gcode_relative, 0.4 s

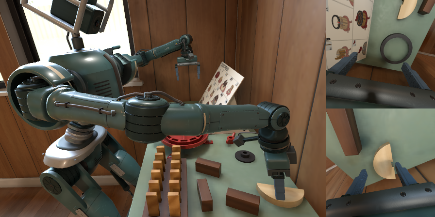R 653 -141 60, 17 -1 -99, 10 100 1, 69. L 333 509 207, 1 0 -100, -99 -17 -1, 110. Base. Camera 487 -607 480, -26 89 -38, 97 24 -10

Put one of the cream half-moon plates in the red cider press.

T1 G91 G1 X-4.9 Y7.0 Z-26.6 A0.0 B0.0 C0.6 S69.2
